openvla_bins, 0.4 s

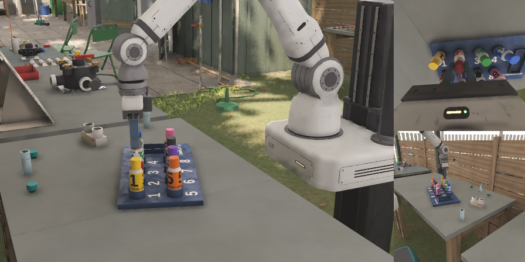R -151 24 1228, 1 95 32, -10 -31 94, 23. Base. Camera 1383, -1 -95 -32

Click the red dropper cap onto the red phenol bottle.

129 141 132 128 128 128 28 128 128 128
